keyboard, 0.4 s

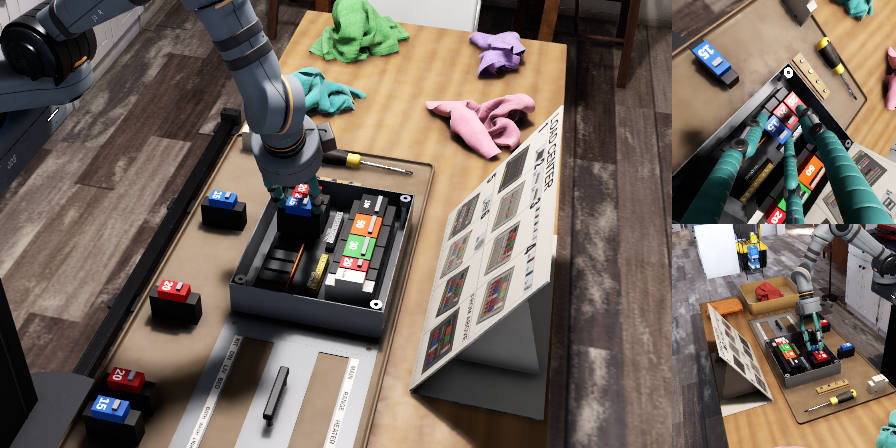R -32 894 1122, 11 88 46, 20 -47 86, 51. Base. Camera 1837, 2 65 76, 100 -3 0

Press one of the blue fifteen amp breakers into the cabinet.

> f4 x39
